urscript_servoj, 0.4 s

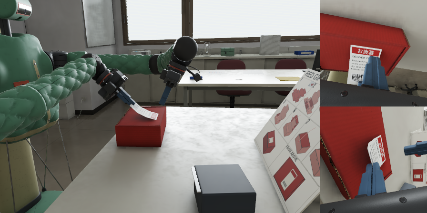R joints 83 33 -79 134 -134 92 -11, 643 27 897, 68 20 -71, 68 20 71, 0. L joints 86 32 -75 92 112 -102 80, 762 53 905, -36 -20 -91, 28 -95 10, 0. Torso joints 466. Base. Camera 1106 -775 1142, -38 88 -28, 92 39 -3
servoj([1.4528, 0.5732, -1.3754, 2.3303, -2.3452, 1.6133, -0.1953]) # right
rq_move(255) # right
servoj([1.5042, 0.5543, -1.3131, 1.6085, 1.9519, -1.7793, 1.4025]) # left
rq_move(255) # left
set_torso([0.466])
set_base([0.000, 0.000, 0.0000])

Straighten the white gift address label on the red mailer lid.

servoj([1.4249, 0.5797, -1.3994, 2.3509, -2.3872, 1.6114, -0.1786]) # right
rq_move(254) # right
